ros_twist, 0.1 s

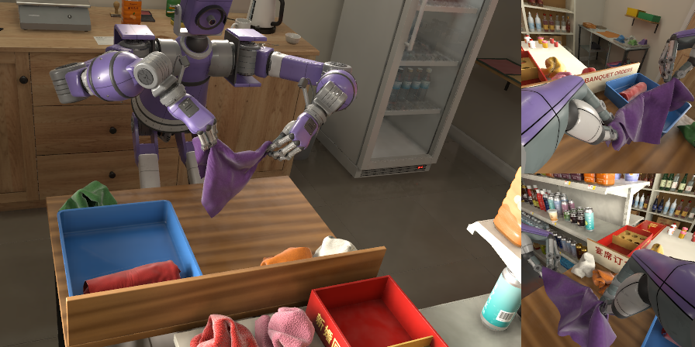R 587 -99 286, -18 47 -87, 93 37 1, 0, tips 13 41 125, 18 51 126, 4 46 125, -13 47 122. L 580 75 242, -27 -64 -72, -92 39 -1, 0, tips 14 -40 125, 22 -51 126, 4 -48 126, -13 -47 121. Base. Camera 1686 -533 927, -75 40 -52, 38 91 16

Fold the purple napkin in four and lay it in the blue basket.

right_twist: {linear: {x: -0.023, y: -0.012, z: -0.089}, angular: {x: 0.42, y: 0.07, z: -0.25}}
right_gripper: {position: 0.000}
right_thumb: {thumb_x: 0.000, thumb_y: 0.000, thumb_z: 0.000}
right_index: {index_x: 0.000, index_y: 0.000, index_z: 0.000}
right_middle: {middle_x: 0.000, middle_y: 0.000, middle_z: 0.000}
right_ring: {ring_x: 0.000, ring_y: 0.000, ring_z: 0.000}
left_twist: {linear: {x: 0.000, y: -0.013, z: 0.095}, angular: {x: 0.44, y: -0.24, z: -0.26}}
left_gripper: {position: 0.000}
left_thumb: {thumb_x: 0.000, thumb_y: 0.000, thumb_z: 0.000}
left_index: {index_x: 0.000, index_y: 0.000, index_z: 0.000}
left_middle: {middle_x: 0.000, middle_y: 0.000, middle_z: 0.000}
left_ring: {ring_x: 0.000, ring_y: 0.000, ring_z: 0.000}
cmd_vel: {linear: {x: 0.000, y: 0.000}, angular: {z: 0.00}}
